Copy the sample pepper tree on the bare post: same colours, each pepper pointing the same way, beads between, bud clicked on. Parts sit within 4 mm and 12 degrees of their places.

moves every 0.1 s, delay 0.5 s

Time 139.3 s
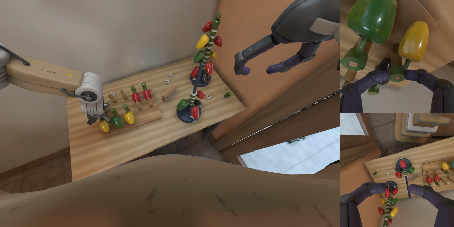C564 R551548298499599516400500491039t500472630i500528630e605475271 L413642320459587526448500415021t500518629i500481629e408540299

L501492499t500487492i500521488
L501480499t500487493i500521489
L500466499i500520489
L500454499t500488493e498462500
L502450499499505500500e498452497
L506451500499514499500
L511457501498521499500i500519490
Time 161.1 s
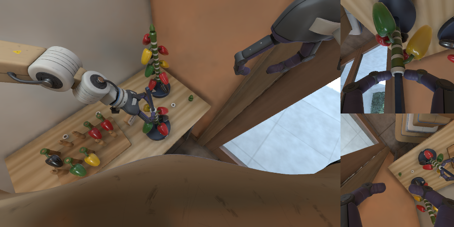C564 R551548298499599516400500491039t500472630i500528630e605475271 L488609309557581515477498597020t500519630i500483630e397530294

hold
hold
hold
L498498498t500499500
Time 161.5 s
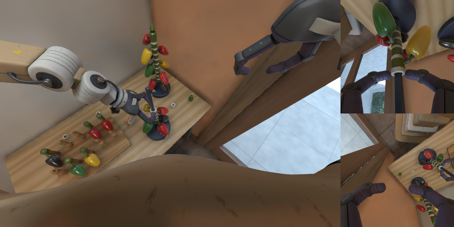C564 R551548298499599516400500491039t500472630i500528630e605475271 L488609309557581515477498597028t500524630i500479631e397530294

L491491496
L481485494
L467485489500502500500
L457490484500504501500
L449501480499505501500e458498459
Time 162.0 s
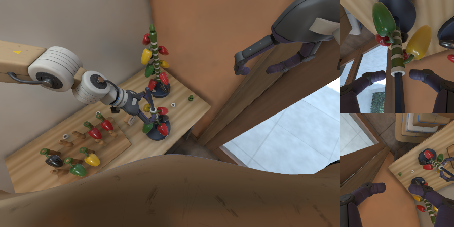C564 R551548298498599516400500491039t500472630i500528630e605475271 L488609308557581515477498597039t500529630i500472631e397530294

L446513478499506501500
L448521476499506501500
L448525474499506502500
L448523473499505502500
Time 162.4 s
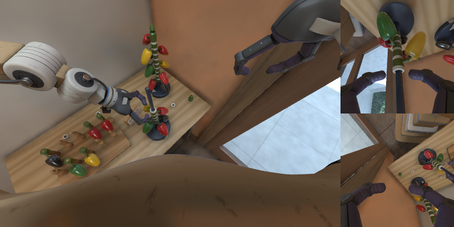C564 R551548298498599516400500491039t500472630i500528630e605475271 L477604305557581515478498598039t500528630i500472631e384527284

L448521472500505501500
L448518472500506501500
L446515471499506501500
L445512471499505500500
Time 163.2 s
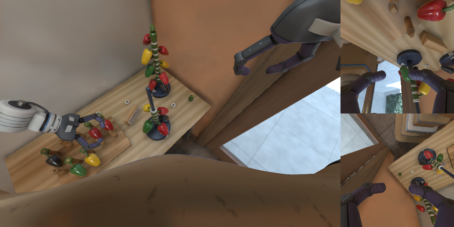C564 R551548299498599516400500491039t500472630i500528630e606475272 L432620285557582504494499600039t500528630i500472631e362535240

L459512479500504500500
L475514486499503501500
L489514492499502501500
L498508496
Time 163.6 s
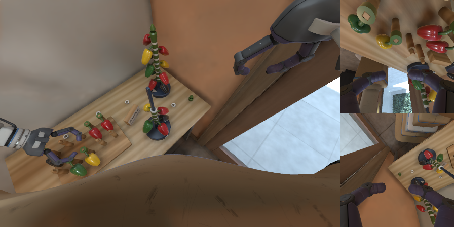C563 R551548299499599516400500491039t500472630i500528630e606475272 L411624274558581500501500600039t500528630i500472631e362536228

hold
hold
hold
hold
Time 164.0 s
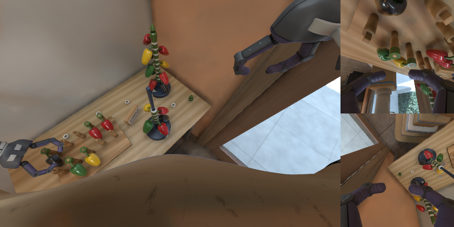C563 R551548299499599516400500491039t500472630i500528630e606475272 L393630265559580496506500600039t500528630i500472631e362536227

hold
L502499500
L502498501
L502498500
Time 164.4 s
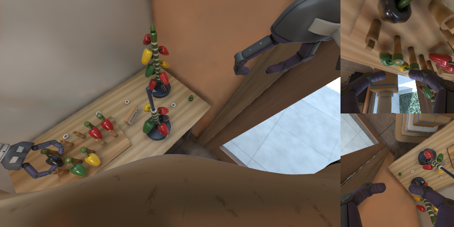C563 R551548299499599516400500491039t500472630i500528630e606475272 L393632264559581496507500600039t500528630i500472631e362536228

hold
hold
hold
L507508499
L512517498
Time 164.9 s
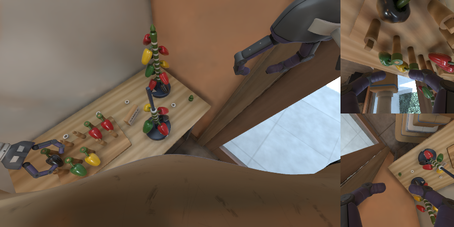C563 R551548299499599516400500491039t500472630i500528630e606475272 L393632265559581496507500600039t500528630i500472631e362536228

L511519498
L506516499
L502511499501500501500
L501507499
hold
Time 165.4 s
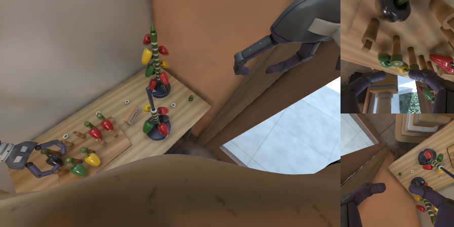C563 R551548299499599516400500491039t500472630i500528630e606475272 L396636265559581495507500600039t500528630i500472631e362537230

L501500499
L501499499
hold
Lt500494500i500506500
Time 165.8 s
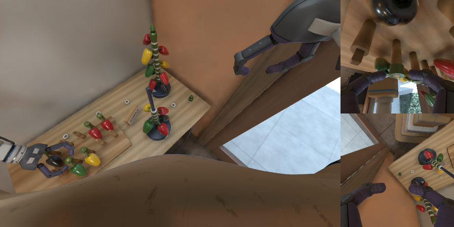C563 R551548299499599516400500491039t500472630i500528630e606475272 L397642264559581496507500600039t500528630i500472631e362538234

Lt500497499i500503499
Lt500493497i500512495
Lt500493500i500505500
Lt500493501
Lt500502500i500502500
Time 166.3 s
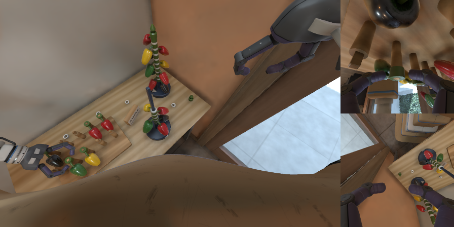C563 R551548299499599516400500491039t500472630i500528630e606475272 L397642265558581496507500600036t500526630i500473631e362538234

Lt500496496i500515492
Lt500489492i500524485
Lt500486492i500525484
Lt500483491i500526484
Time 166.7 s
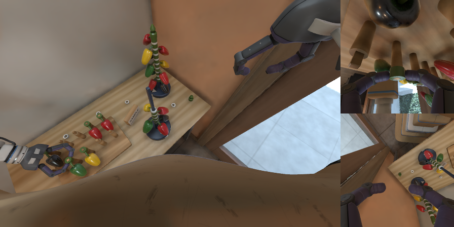C563 R551548299499599516400500491039t500472630i500528630e606475272 L397642265558581496507500600023t500519630i500479630e362538234

hold
hold
Lt500484491i500526484
L501497499t500485492i500524486
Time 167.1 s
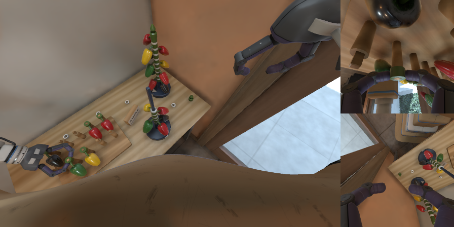C563 R551548299499599516400500491039t500472630i500528630e606475272 L397642264558581496507500600021t500520628i500482629e362538234

L501488499t500486492
L501476500t500486493i500523487
L501464500t500487493i500522488
L502455500t500488493i500521488
L509450503t500488494i500520489
L518449508499501499500t500489494i500519489
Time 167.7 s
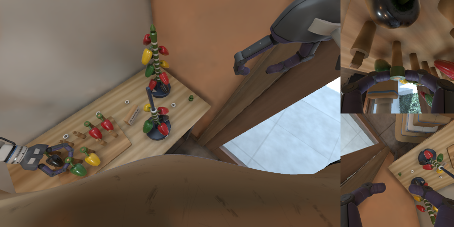C563 R551548299499599516400500491039t500472630i500528630e606475272 L397642264558581496507500600021t500520629i500482629e362538234

L530455516499502499500i500518490
L540464522499502500500
L547470525499502500500
L549473525t500490495
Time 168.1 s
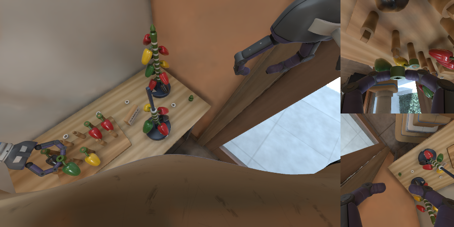C563 R551548299499599516400500491039t500472630i500528630e606475272 L397628265558581497507499600021t500520629i500482630e362535224

L549472525
L547471523499501499500
L547468522
L546466521
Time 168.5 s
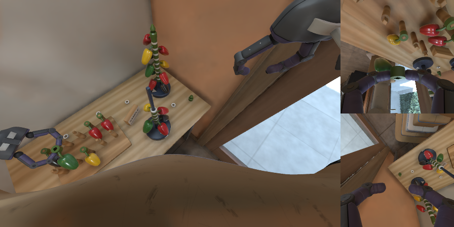C563 R551548299499599516400500491039t500472630i500528630e606475272 L408610272557582495508500600021t500520629i500482630e362534224

L545464520500499498500
L545463520
L544464519
L545464520500498499500
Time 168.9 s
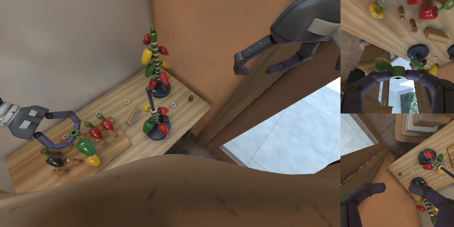C563 R551548299499599516400500491039t500472630i500528630e606475272 L431597283557582493510501599021t500520629i500482630e363531245

L545466520499498498500
L547467521499498498500e531478538
L547471521500498498500
L548477520501497498500
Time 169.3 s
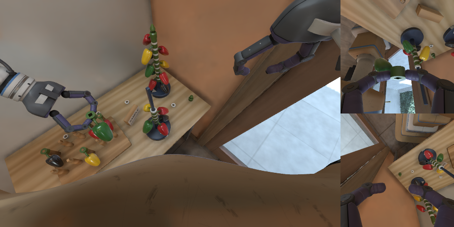C564 R551548299499599516400500491039t500472630i500528630e605475271 L448584291558581493510501600021t500520629i500482630e367526259

L547488517
L540500512500498499500
L523510506
L508515501
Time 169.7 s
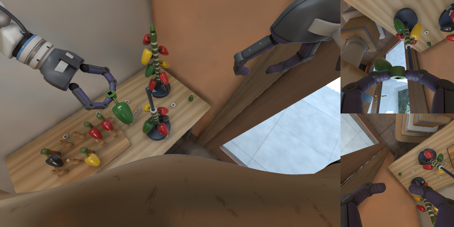C564 R551548298499599516400500491039t500472630i500528630e605475271 L467569301559581493508503600021t500520629i500482630e379517276

L500511499
hold
hold
hold
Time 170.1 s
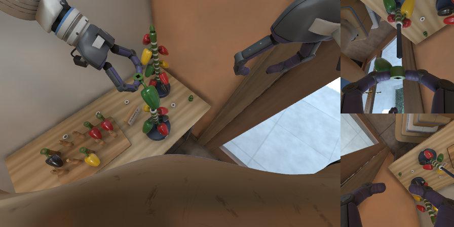C564 R551548298499599516400500491039t500472630i500528630e605475271 L487564308560580495505503600021t500520629i500482630e394513289

hold
hold
L499499498
L498499498
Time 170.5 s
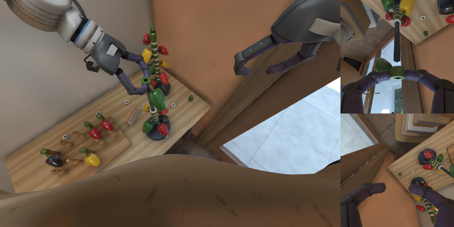C564 R551548298499599516400500491039t500472630i500528630e605475271 L489568309560580495504503600021t500520629i500482630e396515291

L499499498
hold
hold
L500500499500500499500
L500502498501500497500
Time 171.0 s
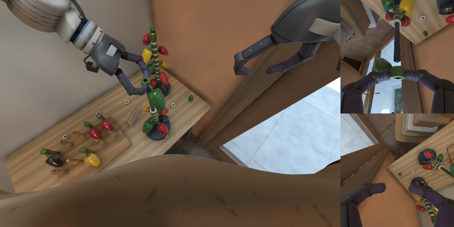C564 R551548298498599516400500491039t500472630i500528630e605475271 L488569309560580495504503600021t500520629i500482630e395516291

L501504498501499496500
L501505498501499496500
L500504498
L500504499
L500505499
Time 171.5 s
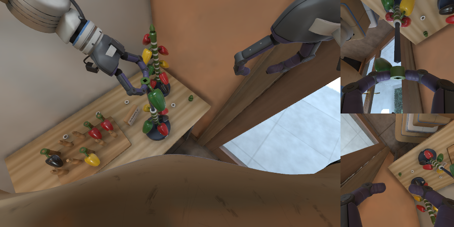C564 R551548298498599516400500491039t500472630i500528630e605475271 L488569309561579496504502600021t500520629i500482630e394517290

L500505498
L500503498
hold
hold
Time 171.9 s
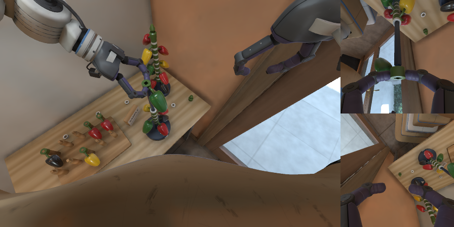C564 R551548298499599516400500491039t500472630i500528630e605475271 L489571308565576497503501600021t500520629i500482630e392520290

L500501499
L500511499
L500525499
L501537499
